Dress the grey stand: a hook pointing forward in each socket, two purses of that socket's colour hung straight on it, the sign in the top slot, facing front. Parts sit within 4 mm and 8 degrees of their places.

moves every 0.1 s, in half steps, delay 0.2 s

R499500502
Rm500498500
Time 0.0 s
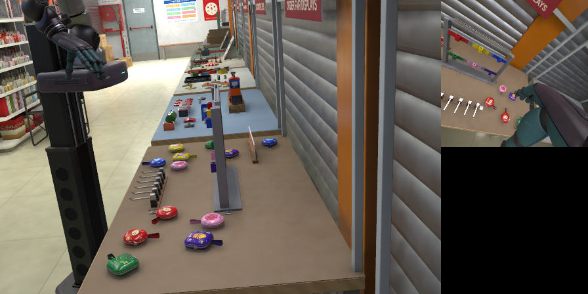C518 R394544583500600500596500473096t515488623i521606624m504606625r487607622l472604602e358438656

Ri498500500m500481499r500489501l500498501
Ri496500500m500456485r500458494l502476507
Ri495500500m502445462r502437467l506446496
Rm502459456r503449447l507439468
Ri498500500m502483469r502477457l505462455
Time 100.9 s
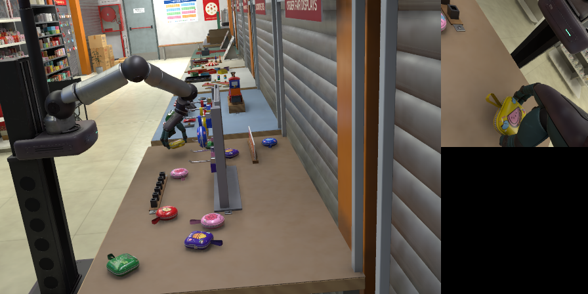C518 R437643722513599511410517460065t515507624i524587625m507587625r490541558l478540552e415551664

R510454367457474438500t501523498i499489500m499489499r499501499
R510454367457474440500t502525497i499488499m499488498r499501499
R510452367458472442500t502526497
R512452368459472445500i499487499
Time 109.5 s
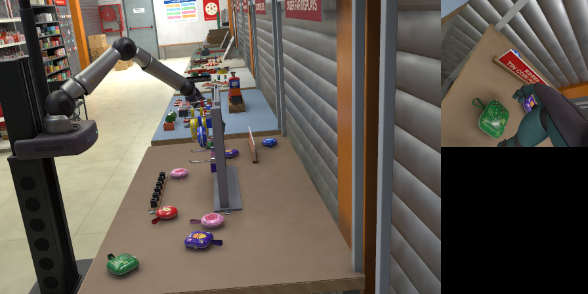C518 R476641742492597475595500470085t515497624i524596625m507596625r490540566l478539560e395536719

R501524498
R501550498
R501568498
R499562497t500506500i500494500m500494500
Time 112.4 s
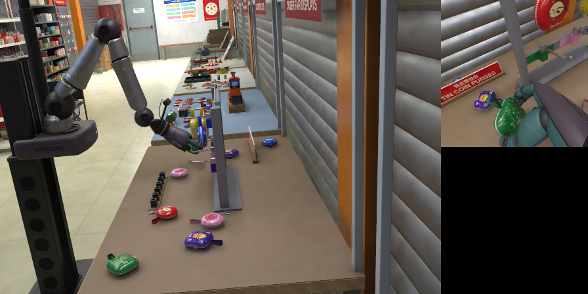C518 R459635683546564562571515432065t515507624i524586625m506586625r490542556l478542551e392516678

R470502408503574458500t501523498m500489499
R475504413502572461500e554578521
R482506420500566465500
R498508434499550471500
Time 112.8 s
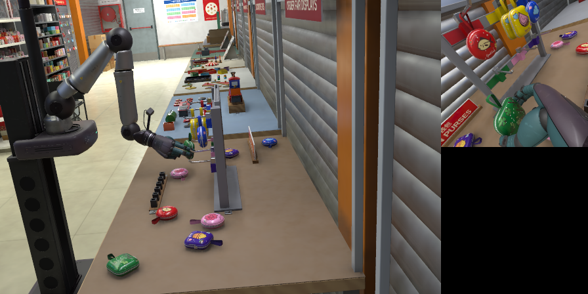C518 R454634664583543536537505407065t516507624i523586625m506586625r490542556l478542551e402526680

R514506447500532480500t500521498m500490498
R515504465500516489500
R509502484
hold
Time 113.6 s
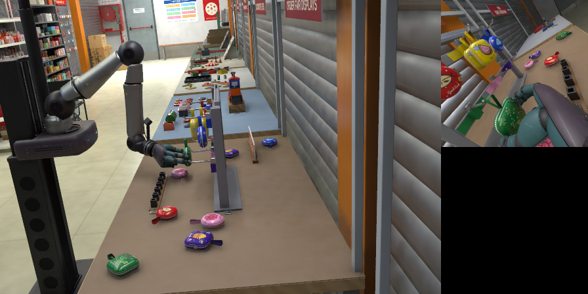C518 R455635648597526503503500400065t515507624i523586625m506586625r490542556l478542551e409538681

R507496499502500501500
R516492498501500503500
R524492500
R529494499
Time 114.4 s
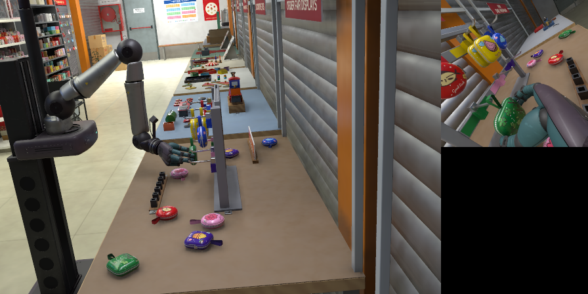C518 R461634648596527502502500400065t515507624i523586625m506586625r490542556l478542551e408536680

R539508502501500498500
R541506501502500496500t502520499i499490500
R543504501501500494500
R541502501501500494500
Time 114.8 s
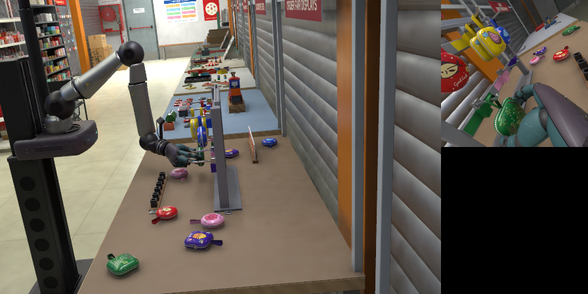C518 R468636648596526502502501400065t515507624i523586625m506586625r490542556l478542551e409538680

R526504500501500494500t501523498i500489500
R511504500t501524498i500488500m500489499
R500504500t501525497
R498504499t501519499i499491500m500492499
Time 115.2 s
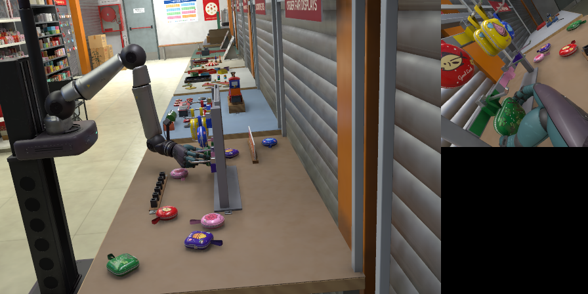C518 R475637649597523502502501400065t515506624i524586625m506586625r490542556l478542551e411541680

Rt500506500i499497500m500497500
Rt500499500i500501500m500501500
Rt500497500i500503500m500503500
Rt500495500i500505500m500505500
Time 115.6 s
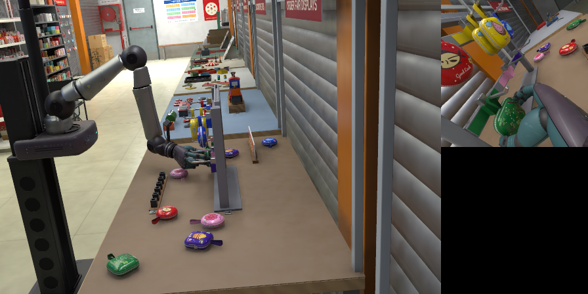C518 R475637649597522502502501400066t515506624i524587626m507587625r490542556l478542551e412542680

Rt500494500i500507500m500507500r500500503l501499504
Rt500496500i500505500m500505500r500499504l500499503
Ri500502500r500498507l501498506
Rr500499504l500499503
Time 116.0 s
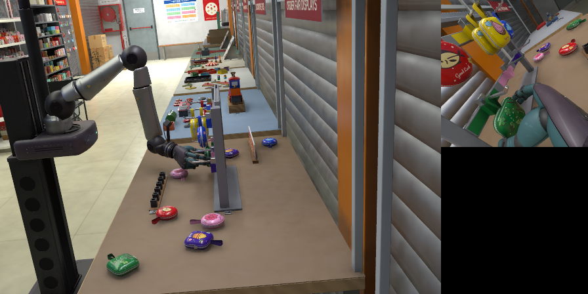C518 R475638649597522502502501400079t515500624i524593626m507593626r490542557l478541553e412542680

Rr500500504l500500503
Rt500501500r500500502l500500502
Rr500500502
Rr500500502
Rl501500501
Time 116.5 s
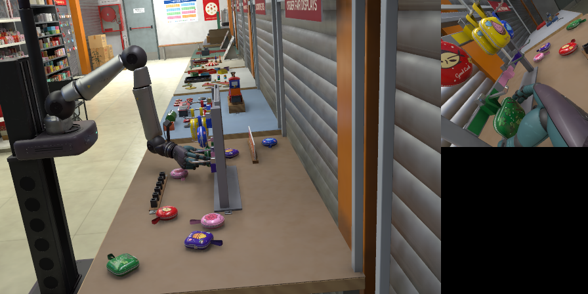C518 R475638649597522502502501400080t515499624i524594626m507594625r490541564l478540558e412542680

R494498499r500499501
R472496499
R446494494501498503500t500497500i500502500m499502500
R427492472499492517500
R422490448501486533500
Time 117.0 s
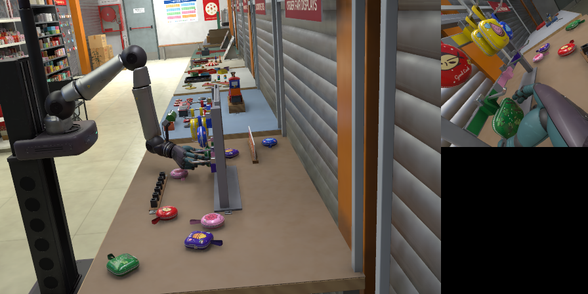C518 R472637649597522502502501400080t515500624i524594626m507594625r490540566l479539559e412542680

R434488432498476554500m500501500
R446488428496468568500
R459488430491462575500
R463488429487456575500
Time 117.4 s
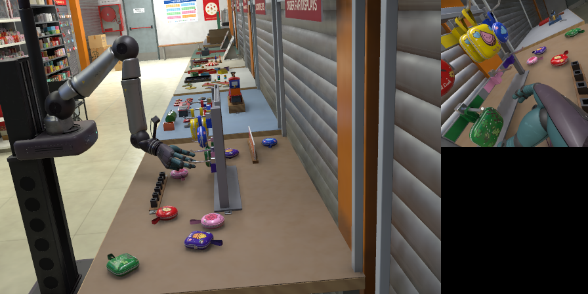C518 R460637641589543512512502401085t515497624i524596626m506596625r490540566l479540559e406533675

R470488430480450570500
R472488429472444564500
R472488429466438553500
R474490430463432540500
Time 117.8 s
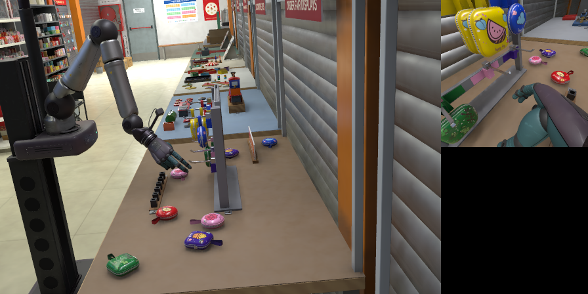C518 R453636629557578527537505407085t515497624i524596626m506597625r490540566l479540559e391516665

R477490433460426526500e453492414
R479492434460424515500e454500415
R481492439462422507500e459506419
R481492439464422502500e467512426
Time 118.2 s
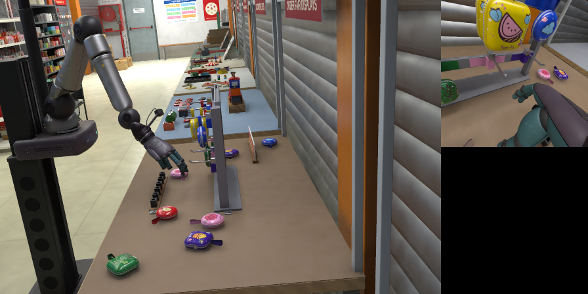C518 R448635617525594523571498430085t515497624i524596626m506597625r490540566l479540559e381512652

R483492440469418497500e478518436
R481494439470418493500
R481496439473416492500
R483494438473416492500
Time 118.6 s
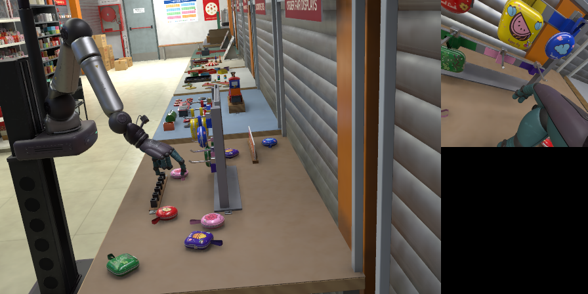C518 R445634605516598512595488473085t515497624i524596626m506597625r490540566l479540559e375513639

R486494437474416491500
R488496438475416491500
R488496438478414490500
R490496437477414492500
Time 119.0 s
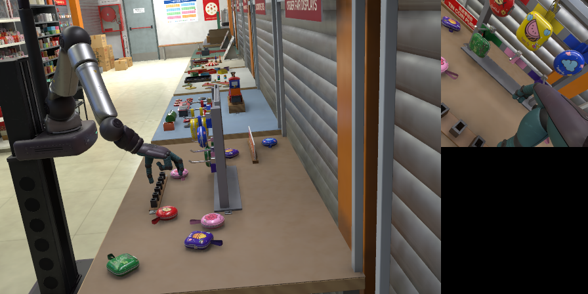C518 R443633594517598503595483526085t515497624i524596626m506597625r490540566l479540559e375519630

R494496439480414491500
R499498438479416493500e518578444
R500502439479416493500
R504506441479416493500
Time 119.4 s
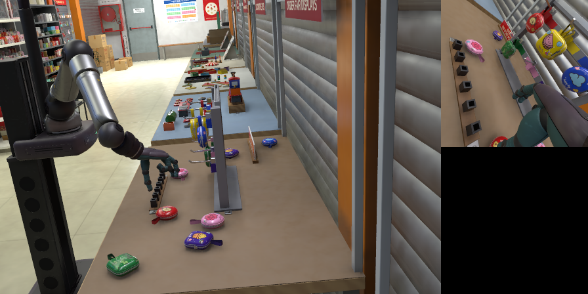C518 R442633582521598500568485572085t515497624i524596626m506597625r490540566l479540559e379530620

R509514445481418494500
R511522450482424496500
R510534463486440498500
R509540475490458498500
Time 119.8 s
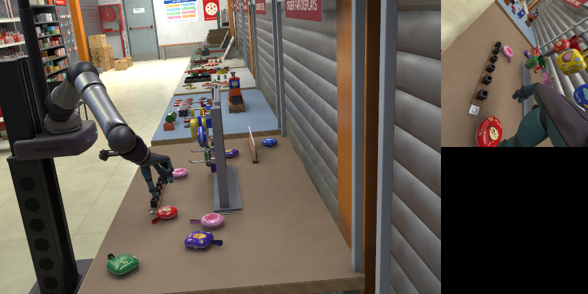C518 R443635572525597500523494597085t515497624i524596626m506597625r490540566l479540559e383547612

R506532487495476498500
R502516496496490498500
hold
hold
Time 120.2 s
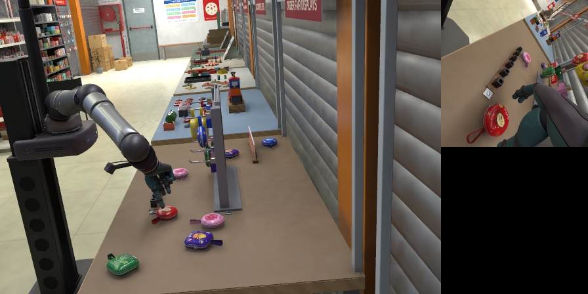C518 R444641567526597501498499600085t515497624i524596626m506597625r490540566l479540559e387565608

hold
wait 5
R498522504
R498546504
R500564504500498500500
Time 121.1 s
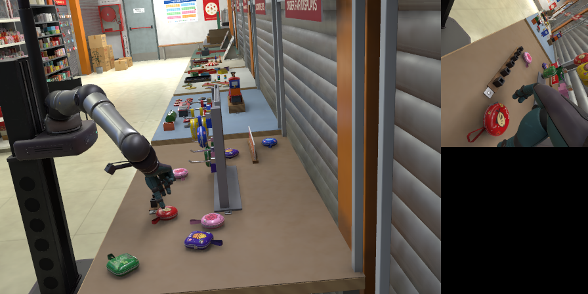C518 R444641567526596501498500600085t515497624i524596626m506597625r490540566l479540559e387566608

R499560502t500506500i500495500m500494500
R498542504t500512500i500489500m500488500
R497520501t500512500i500489500m500489500
Rt500504500i500499500m500498500
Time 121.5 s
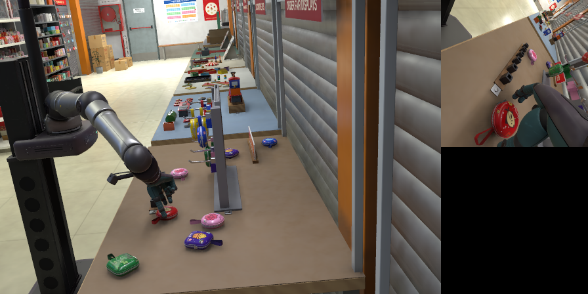C518 R445651567526597501497500600082t515498625i524595626m506595625r490540566l479540559e388573607

R497500501t500515499i499494500m500494499r500501498l500500499
Rt501528497i499487500m500488498r500500497l500500497
Rt502534495i499482499m500483497
Rt502530496i499484499m500485498r500500497
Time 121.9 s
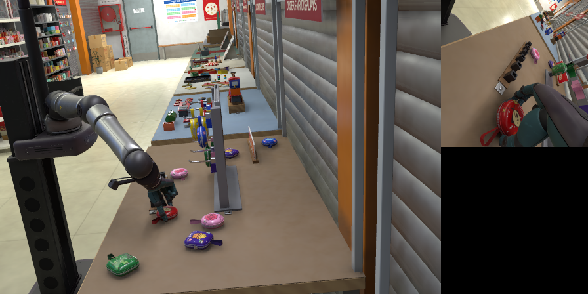C518 R444653567526596501497500600065t515508624i524588626m506587625r490540565l479540559e388575607

R498494504t502527496r500500497l501501498
R498474504498498499500t502524497i499486499m500487498l501501498
R499448506495494496500t502522497i499488499m500488498r500500497l500501498
R496426518486482487500t501521497m500489498l500500498e499390523
